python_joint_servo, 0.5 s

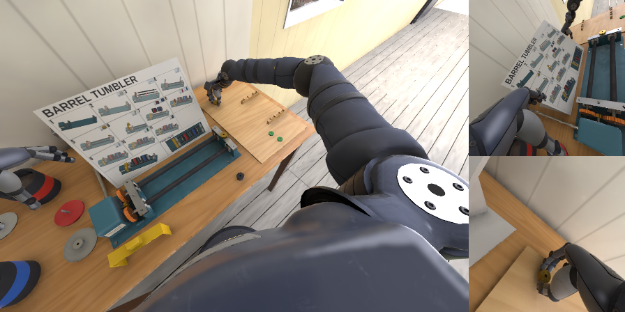R joints 84 29 -107 54 91 -34 11, 736 -218 863, 0 0 -100, 95 31 0, 23, tips 15 24 125, 24 61 126, 6 63 126, -10 40 66, -22 39 60. L joints 60 87 -51 129 88 -62 13, 429 301 1041, 0 0 -100, -87 50 0, 96, tips 15 12 123, 21 -106 124, 4 -106 125, -13 -107 122, -28 -104 102. Torso joints 692. Base. Camera 112 -29 1389, 47 -22 -85, -43 -90 0
right.servo_j([1.472, 0.508, -1.874, 0.948, 1.587, -0.595, 0.190])
right.gripper.move(0.023)
right.move_thumb(0.015, 0.024, 0.125)
right.move_index(0.024, 0.061, 0.126)
right.move_middle(0.006, 0.063, 0.126)
right.move_ring(-0.010, 0.040, 0.066)
right.move_little(-0.022, 0.039, 0.060)
left.servo_j([1.055, 1.521, -0.883, 2.245, 1.528, -1.090, 0.220])
left.gripper.move(0.096)
left.move_thumb(0.015, 0.012, 0.123)
left.move_index(0.021, -0.106, 0.124)
left.move_middle(0.004, -0.106, 0.125)
left.move_ring(-0.013, -0.107, 0.122)
left.move_little(-0.028, -0.104, 0.102)
torso.move(0.692)
base.move(0.000, 0.000, 0.000)

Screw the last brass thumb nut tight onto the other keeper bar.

right.servo_j([1.467, 0.508, -1.873, 0.943, 1.590, -0.594, 0.184])
right.gripper.move(0.005)
right.move_thumb(0.017, 0.045, 0.119)
right.move_index(0.022, 0.053, 0.123)
right.move_middle(0.005, 0.054, 0.122)
right.move_ring(-0.010, 0.040, 0.061)
right.move_little(-0.020, 0.040, 0.055)
left.servo_j([1.056, 1.518, -0.882, 2.243, 1.527, -1.092, 0.221])
